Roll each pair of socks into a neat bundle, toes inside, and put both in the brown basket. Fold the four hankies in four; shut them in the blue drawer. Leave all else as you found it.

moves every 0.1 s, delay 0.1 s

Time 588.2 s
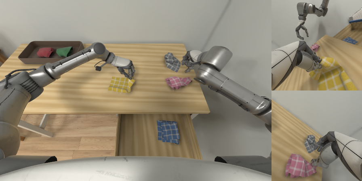C556 R571619371500599517500483599036t514525634i525577635m507577635r489577631e632598276 L488636367532595497406533510000t517459636i526446636m508446637r489449631e389590309 E500556

L480500501499501493500t502480493
L481502501499501493500t502480493e495505493
L481504501499500494500t502480493
L481506501499500494500t502480493
L482508501499500494500t502480493
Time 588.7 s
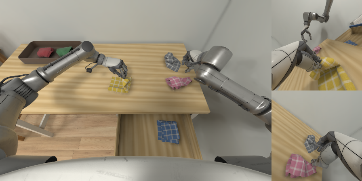C556 R571619371500599517500483599036t514525634i525577635m507577635r489577631e632598276 L478637368544590495411544509000t517459636i526446636m508446637r489449631e385593304 E500556

L483509501499500494500t502480493
L485509501499500495500t502480493
L488508500500500496500t502480493
L492505500t502480493
L497502500500500499500t502480493
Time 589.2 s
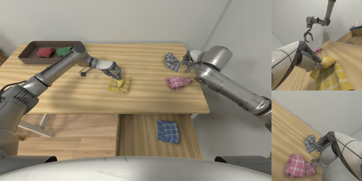C556 R571619371500599517500483599036t514525634i525577635m507577635r489577631e632598276 L470641369553585495416553509000t517459636i526446636m508446637r489449631e385597301 E500556

L499500499t502480493
Lt502480493
Lt502480493
Lt502480493
Lt502480493
L498501499500500499500t502480493
L495504500500500498500t502480493
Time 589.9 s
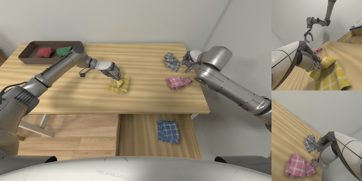C556 R571619371500599517500483599036t514525634i525577635m507577635r489577631e632598276 L469642369554584494416554509000t517459636i526446636m508446637r489449631e385598300 E500556

L493507500500500497500t502480493
L491509500499500496500t502480493
L491509500499500496500t502480493
L491508501500500496500t502480493
L491509500500500496500t502480493
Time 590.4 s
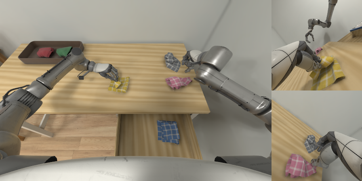C556 R571619371500599517500483599036t514525634i525577635m507577635r489577631e632598276 L465646370559580494420560508000t517459636i526446636m508446637r489449631e387601299 E500556

L491508499499500496500t502480493
L493506499500500497500t502480493
L496504500500500498500t502480493
L498502500t502480493
Lt502480493
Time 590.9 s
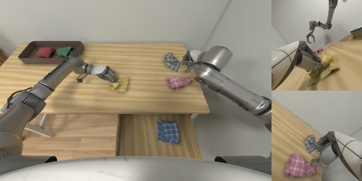C556 R571619371500599517500483599036t514525634i525577635m507577635r489577631e632598276 L462650370563577493423564508000t517459636i526446636m508446637r489449631e389604299 E500556

Lt502480493
Lt502480493
Lt502481494m499507496r500499500
Lt501490496i498503498m499500497r500493501
Lt499503498i500491500m499488500r500484501
Lt498511499i500486501m499483501r500481501
Lt498513499i500483500m499485499r500488500
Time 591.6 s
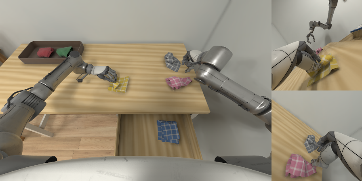C556 R571619371500599517500483599036t514525634i525577635m507577635r489577631e632598276 L462650370563577493423564508007t517461634i526438636m507436637r489435632e389604299 E500556

Lt498509500i499490499m500493498r500494499
Li499497499m500499499
Lr500499500
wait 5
L498498499
L496498499
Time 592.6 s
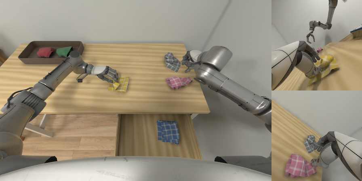C556 R571619371500599517500483599036t514525634i525577635m507577635r489577631e632598276 L462650370563577493423564508024t515470634i525429635m506429636r489429631e389603299 E500556

L494499499
L492499500
L492499500501500501500
L492498500e498494504
L492498499
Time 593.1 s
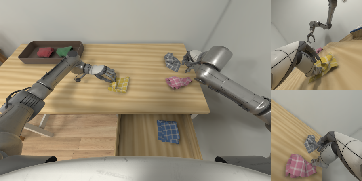C556 R571619371500599517500483599036t514525634i525577635m507577635r489577631e632598276 L458650371563578494423563508024t515470634i525429635m506429636r489429631e387602299 E500556

L492498500500500501500
L492499500
L493499500
L494499499
L496499499
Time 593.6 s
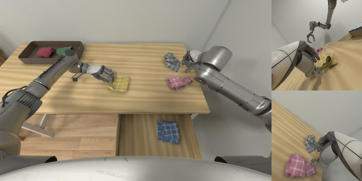C556 R571619371500599517500483599036t514525634i525577635m507577635r489577631e632598276 L454649371562578494422562508024t515470634i525429635m506429636r489429631e386601299 E500556

L498499499500500501500
hold
hold
hold
hold
L498494499501500502500t500502500i500497500m500497500r500497500
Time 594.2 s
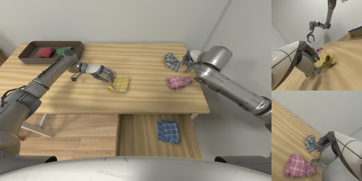C556 R571619371500599517500483599036t514525634i525577635m507577635r489577631e632598276 L453649371561579494422562508024t515470634i525429635m506429636r489429631e386601299 E500556

L496488499501500504500t499504500i500495500m500495500r500495500
L496481499501500508500
L499477499501500511500
L506479499502500513500t500501500
L513483498502500514500e493479508
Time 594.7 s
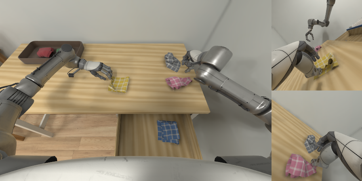C556 R571619371500599517500483599036t514525634i525577635m507577635r489577631e632598276 L452642371550587495414550509033t515474634i525424635m506424636r489424632e379593299 E500556

L520488497501500513500e498481511
L524490497501501511500
L526492497502501510500
L526493497502500510500
L527496497502500511500
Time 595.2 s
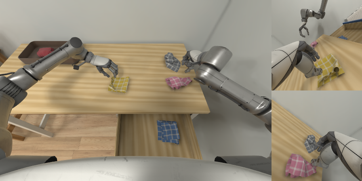C556 R571619371500599517500483599036t514525634i525577635m507577635r489577631e632598276 L463637371529596497405529511033t515474634i525424635m506424636r489424632e380585305 E500556

L527499497502501511500
L526504496501501509500
L524509496501501508500
L522513496502501508500e518500513
L519514497502501507500e517500512
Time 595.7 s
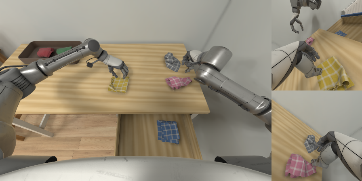C556 R571619371500599517500483599036t514525634i525577635m507577635r489577631e632598276 L476640369510599499401510513033t515474634i525424635m506424636r489424632e389583313 E500556

L514512497501500505500
L510508498501500503500
L504504498
L501501498
L499500499500500500500
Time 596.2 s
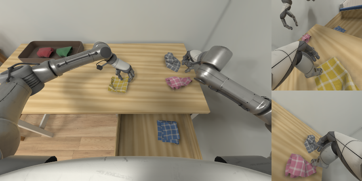C556 R571619371500599517500483599036t514525634i525577635m507577635r489577631e632597276 L482645369503600500401503514033t515474634i525424635m506424636r489424632e393584315 E500556

L499499499
hold
L500502499
L499506499
L499510499
L499512499
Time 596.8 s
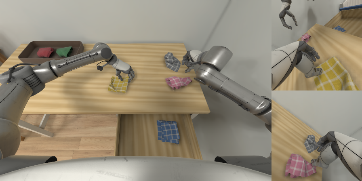C556 R571619371500599517500483599036t514525634i525577635m507577635r489577631e632597276 L482647369503600500401503514033t515474634i525424635m506424636r489424632e393585315 E500556

L499513499500500501500
L499512499
L500510499
L500507499
hold
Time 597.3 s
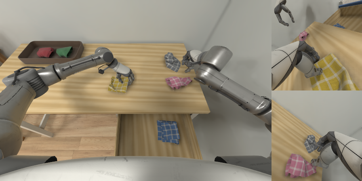C556 R571619371500599517500483599036t514525634i525577635m507577635r489577631e632597276 L482654369502600500401502514033t515474634i525424635m506424636r489424632e395588314 E500556

L499500499
hold
hold
L500500499
L500501499
L499502499
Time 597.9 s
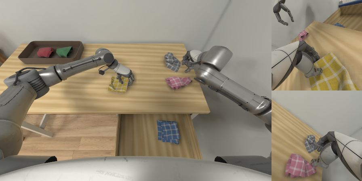C556 R571619371500599517500483599036t514525634i525577635m507577635r489577631e632597276 L482654369502600500401502514033t515474634i525424635m506424636r489424632e395589314 E500556

L499502499
L500502499
L500502499
hold
hold
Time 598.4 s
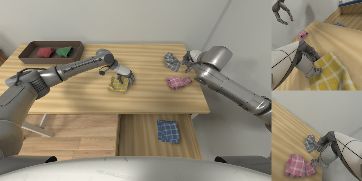C556 R571619371500599517500483599036t514525634i525577635m507577635r489577631e632598277 L482655369502600500401502514033t515474634i525424635m506424636r489424632e396589315 E500556

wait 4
L498502499t500497501i500503500m500504500r500504500
Lt501496501i500505500m500506500r500505500
L497502499t501496500i500505500r500506500
L497502499t501494500i500505500m500506500r500506500
L497502499t501494500i500505500m500506500r500506500
